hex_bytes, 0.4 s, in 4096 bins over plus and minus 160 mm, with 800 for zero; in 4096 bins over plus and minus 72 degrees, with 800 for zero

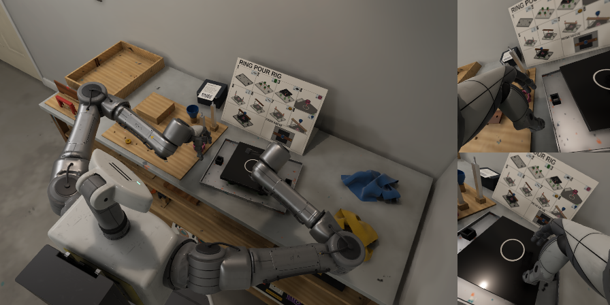R 133 1032 796, -20 98 6, 40 2 92, 73, tips 11 6 134, 26 95 136, 6 95 135, -11 43 71. L -100 1029 875, 20 98 -6, -19 -2 -98, 72, tips 11 -7 134, 26 -95 136, 7 -95 135, -11 -44 71. Base. Camera 2002, 0 77 64, 100 0 0

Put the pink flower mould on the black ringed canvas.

80E8008008008008004C18008008008008008008008008008008008007F37FD7FD8008008004D480080080080080080080080080080080080079D81889C
